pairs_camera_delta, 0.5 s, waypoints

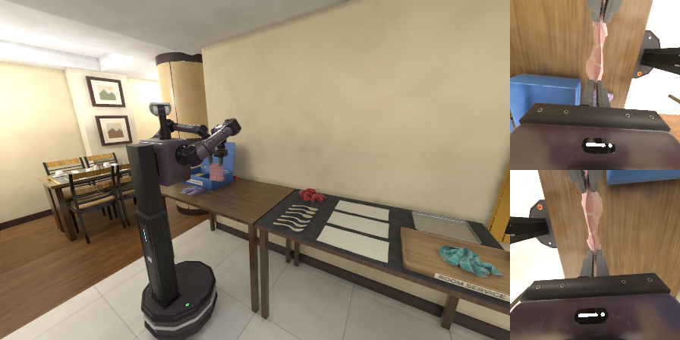R -278 -45 1572, -8 94 33, 55 -24 80, 5. L -372 -60 1632, 13 97 20, -55 24 -80, 5. Base. Camera 656, -3 -96 -26

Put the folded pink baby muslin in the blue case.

R: position x=-4 y=+0 z=+5 rotation rx=-0.3 ry=+0.0 rz=-0.2 grip=+1 | L: position x=-3 y=+0 z=+6 rotation rx=-0.3 ry=+0.0 rz=-0.2 grip=+1 | base forward=+46 left=+103 turn_left=+0.1
